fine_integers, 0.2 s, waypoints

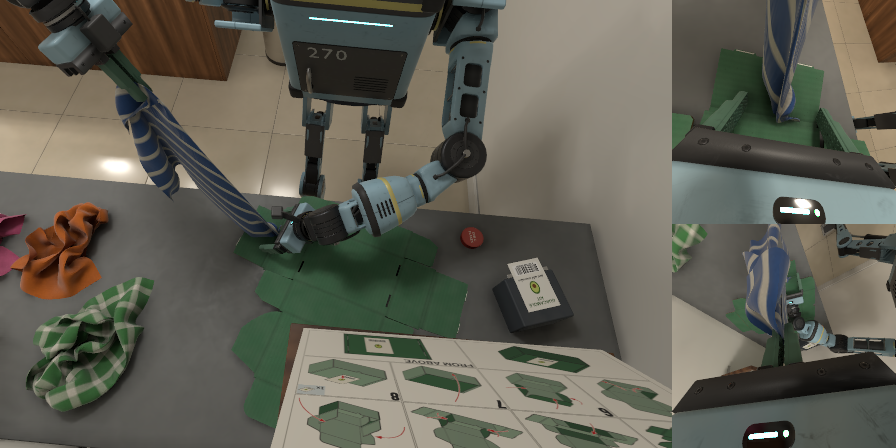R 432 -314 434, 11 41 -90, -96 28 1, 4. L 461 -141 20, -20 -67 -72, -96 29 -1, 96. Base. Camera 858 29 896, -44 -2 -90, -10 99 3
43158,-31398,43436,-16526,22212,3889,384,46077,-14101,1986,14594,-19802,6014,9604,0,0,0

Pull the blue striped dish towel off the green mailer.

43222,-31951,44413,-16522,22207,3854,0,46195,-13626,-640,14970,-20000,5731,9627,-60,38,-3
